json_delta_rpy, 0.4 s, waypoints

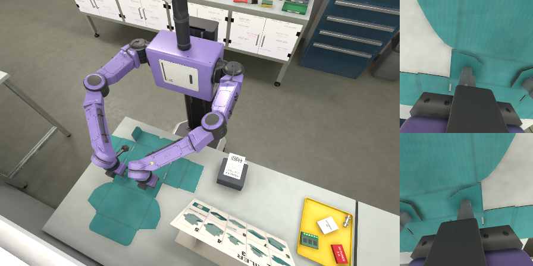R 620 -107 22, 0 0 -100, 4 -100 0, 0. L 614 51 22, 0 0 -100, 3 -100 0, 0. Base. Camera 774 388 958, -47 -21 -86, -38 93 -2

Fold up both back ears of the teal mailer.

{"right": {"position": {"x": -21.1, "y": -37.4, "z": 39.1}, "rotation": {"roll": -0.1, "pitch": 0.1, "yaw": 0.0}}, "left": {"position": {"x": -23.1, "y": 35.8, "z": 39.3}, "rotation": {"roll": 0.2, "pitch": 0.1, "yaw": 0.0}}, "base": {"forward": 0.1, "left": 0.0, "turn_left": 0.0}}
